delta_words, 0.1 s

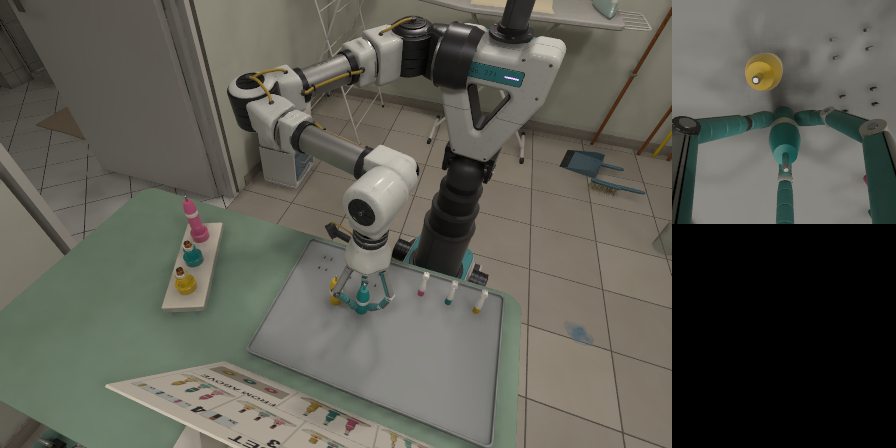R 61 669 417, 0 100 0, 92 0 40, 21, tips 0 -17 199, 15 9 199, -13 9 199. Base. Camera 704, 1 72 69, 100 -1 0

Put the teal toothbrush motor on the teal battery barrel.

R up 12 away 1 tipnear 1 tipright 1 close 15t500523492i469481485m530482485 B500500500
